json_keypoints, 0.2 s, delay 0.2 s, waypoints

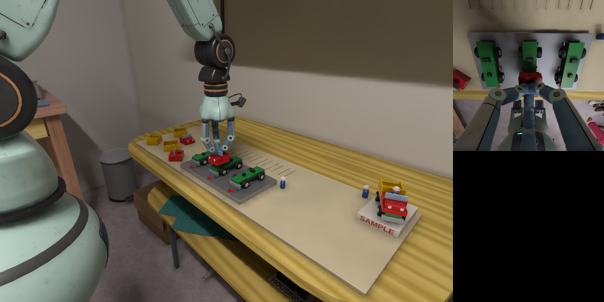R 405 1 100, 0 0 -100, -49 -87 0, 0, tips 0 -7 146, 5 3 146, -9 6 146. Base. Camera -1 -508 384, 59 69 -41, 75 -66 -2
{"arm": {"points": [405.3, 0.7, 219.7, 410.3, 9.6, 99.8, 400.4, -7.8, 99.7], "thumb": [0.0, -6.9, 146.0], "index": [5.2, 2.8, 145.7], "middle": [-8.5, 5.6, 146.3]}, "base": [0.0, 0.0, 0.000]}

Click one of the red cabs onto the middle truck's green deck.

{"arm": {"points": [405.6, 1.8, 208.1, 412.5, 14.2, 88.2, 398.8, -10.2, 88.1], "thumb": [0.0, 7.3, 137.4], "index": [-12.4, -7.2, 132.5], "middle": [10.8, -6.3, 132.7]}, "base": [-0.5, 0.3, 0.000]}
